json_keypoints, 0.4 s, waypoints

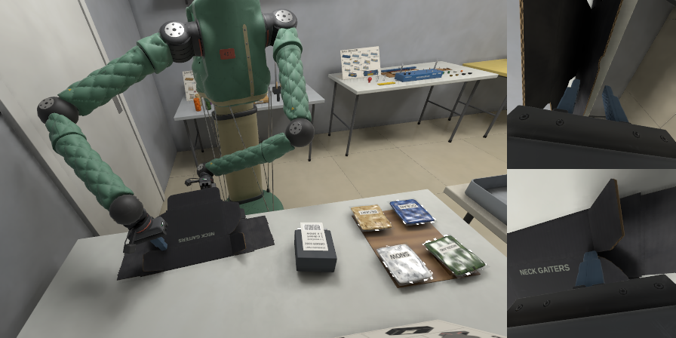R 676 -461 49, -3 20 -98, -13 -97 -20, 0. L 495 -288 16, 97 -12 -22, -23 -4 -97, 40. Base. Camera 1259 -243 709, -79 19 -58, 28 96 -8
{"right": {"points": [680.0, -485.5, 166.8, 677.7, -451.3, 51.3, 675.0, -470.7, 47.4]}, "left": {"points": [379.1, -273.2, 43.2, 488.3, -289.0, -12.7, 502.0, -286.9, 45.6]}, "base": [0.0, 0.0, 0.000]}

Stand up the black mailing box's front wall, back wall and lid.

{"right": {"points": [679.7, -485.5, 160.4, 677.7, -450.2, 45.3, 674.9, -470.0, 41.1]}, "left": {"points": [378.8, -269.2, 38.0, 489.3, -284.0, -15.6, 501.3, -285.7, 43.0]}, "base": [0.1, 0.0, 0.000]}
